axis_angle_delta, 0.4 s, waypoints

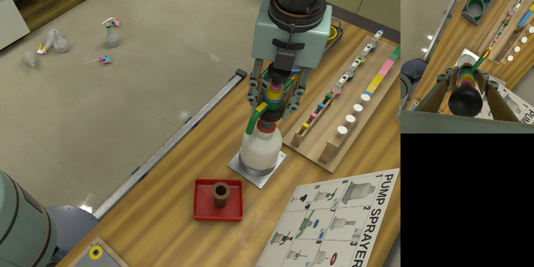R 632 -500 1022, 1 0 -100, 39 -92 0, 57. Base. Camera 176 -671 1597, 42 36 -83, 62 -78 -2

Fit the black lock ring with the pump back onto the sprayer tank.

position: 0.0 0.0 -2.0; gripper: 4.5
base: 0.1 0.0 0.0
